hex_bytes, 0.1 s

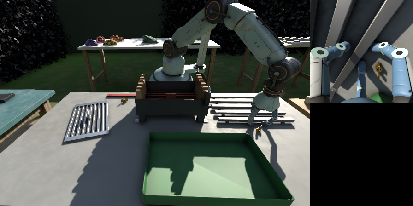R 449 434 581, 0 99 17, -5 17 -98, 48, tips 0 -34 147, 26 16 146, -27 16 146. Base. Camera 451, -1 50 87, 100 2 0

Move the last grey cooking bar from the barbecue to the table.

7FF7F87F080080080097080080080080C802804800800800800800800
